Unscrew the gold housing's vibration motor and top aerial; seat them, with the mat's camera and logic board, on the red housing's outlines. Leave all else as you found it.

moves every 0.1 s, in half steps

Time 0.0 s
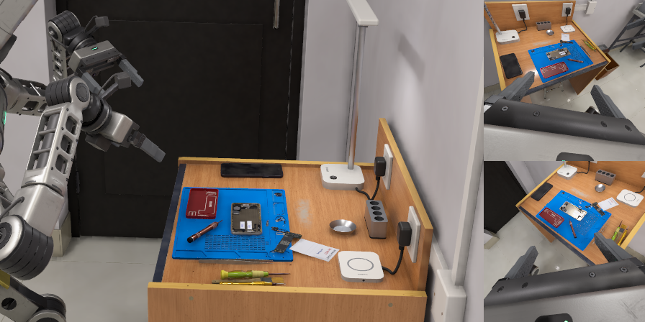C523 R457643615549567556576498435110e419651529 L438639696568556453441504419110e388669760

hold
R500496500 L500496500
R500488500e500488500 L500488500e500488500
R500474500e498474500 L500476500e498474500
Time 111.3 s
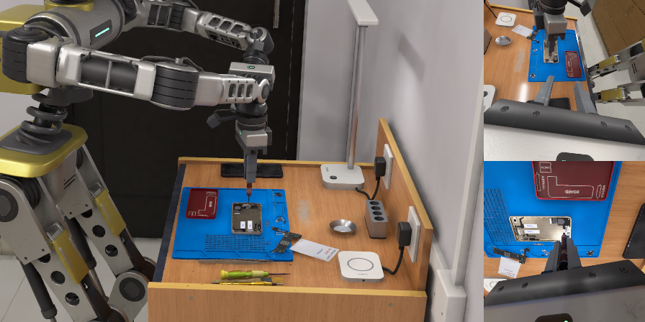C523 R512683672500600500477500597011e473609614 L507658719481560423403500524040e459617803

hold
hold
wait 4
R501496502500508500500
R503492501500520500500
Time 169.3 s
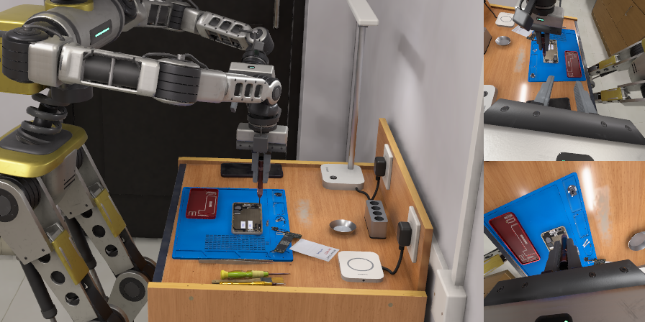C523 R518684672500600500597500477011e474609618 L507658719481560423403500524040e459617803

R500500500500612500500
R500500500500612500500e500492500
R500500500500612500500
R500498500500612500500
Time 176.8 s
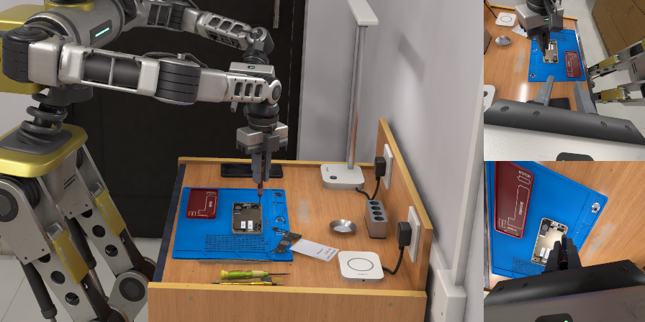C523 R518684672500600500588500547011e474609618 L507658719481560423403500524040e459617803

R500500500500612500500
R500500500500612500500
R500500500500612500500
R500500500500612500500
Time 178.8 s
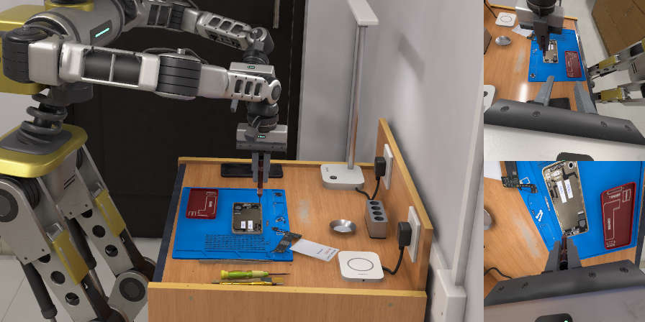C523 R518684672500600500400500508011e475607619 L507658719481560423403500524040e459617803

hold
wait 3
R500502500
R501504502
R501504502
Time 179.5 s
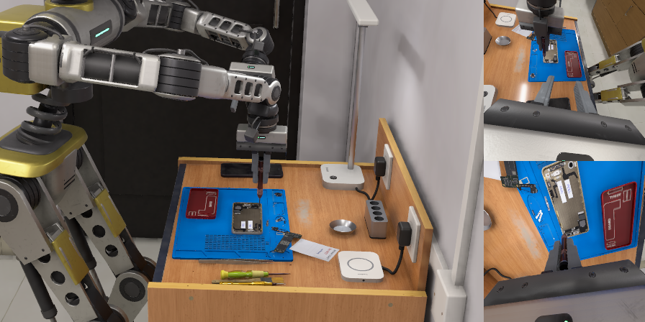C523 R518684672500600500400500508011e475607619 L507658719481560423403500524040e459617803

R500504500
hold
R500504500
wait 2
R500500500
R500498500
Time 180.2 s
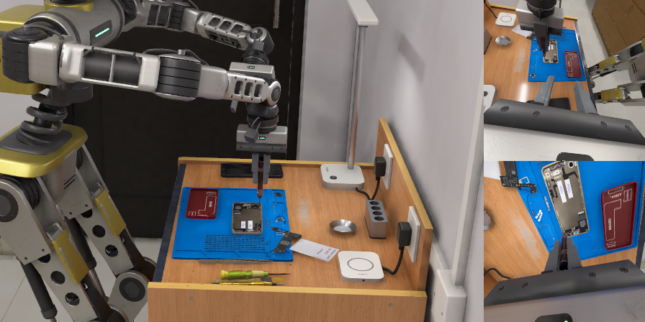C523 R518685672500600500400500508011e475607619 L507658719481560423403500524040e459617803

hold
R500500500
R500504500
hold
R500504500
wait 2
R500500500
R500498500
hold
R500500500
R500504500
hold
R500504500
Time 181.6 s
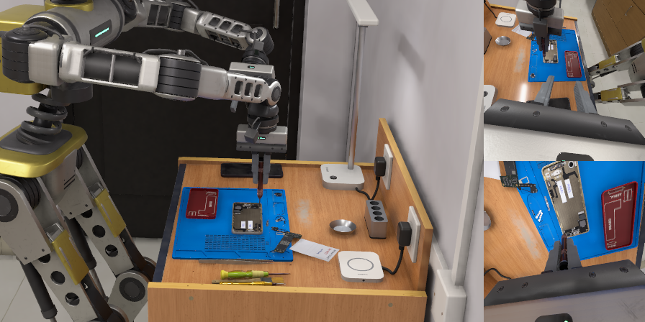C523 R518685672500600500400500508011e475607619 L507658719481560423403500524040e459617803

hold
hold
R500504500500454500500
R500504500500408500500
R500504500500390500500
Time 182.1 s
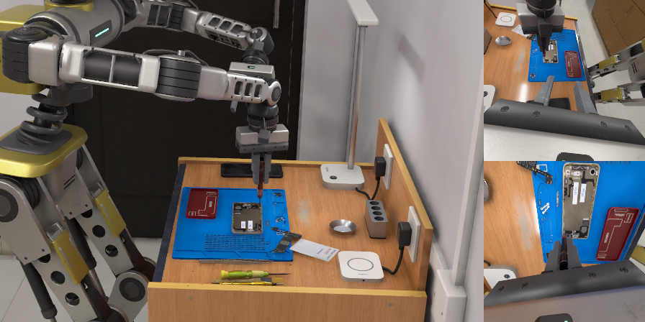C523 R518685672500600500406500466011e475607619 L507658719481560423403500524040e459617803

R500504500500388500500
R500504500500386500500
R500504500500386500500
R500504500500386500500
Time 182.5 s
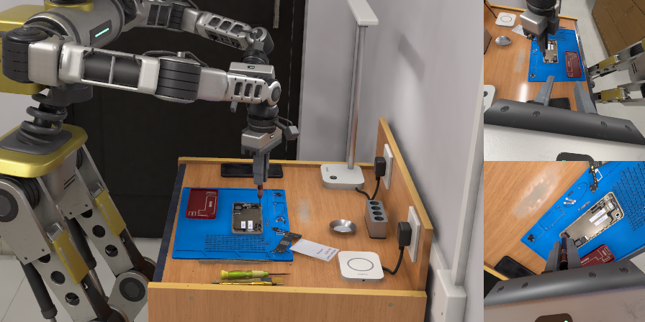C523 R518685672500600500461500408011e475608619 L507658719481560423403500524040e459617803

R502504499501386502500
R502504499501386502500
R500504500500386500500
R498504501501386497500
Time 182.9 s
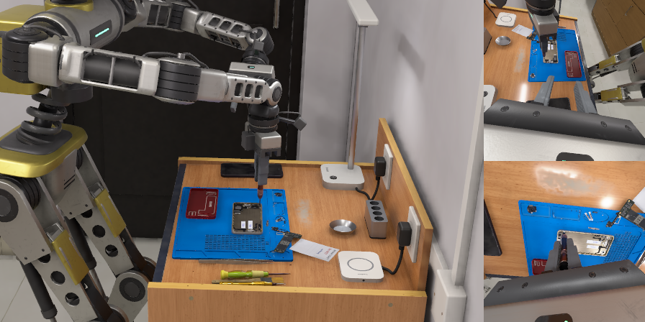C523 R518685672500600500542500409011e474609619 L507658719481560423403500524040e459617803

R500504500502388499500
R500504500501388502500
R500504500500386500500
R500504500500386500500
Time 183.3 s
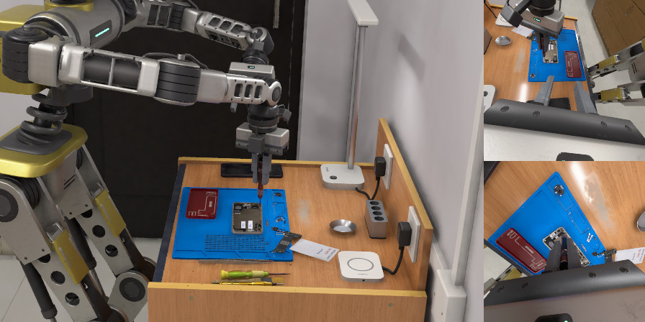C523 R518685672500600500595500469011e474609618 L507658719481560423403500524040e459617803

R498504501500386500500
R498504501500386500500
R498504501500386500500
R500504500501388502500
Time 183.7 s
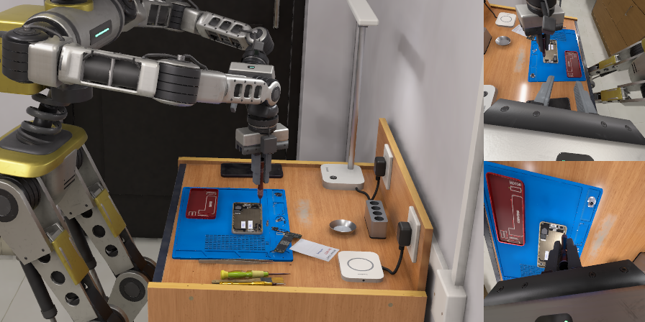C523 R518685672501600500587499550011e474609618 L507658719481560423403500524040e459617803

R500504500501388502500
R498504501500386500500
R498504501500386500500
R497504499500386500500
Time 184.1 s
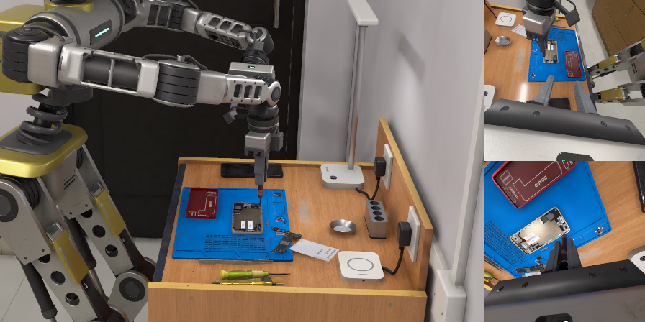C523 R518685672501600500522500597011e474610618 L507658719481560423403500524040e459617803

R500504500499394503500
R500504500499432503500
hold
R500504500500496500500
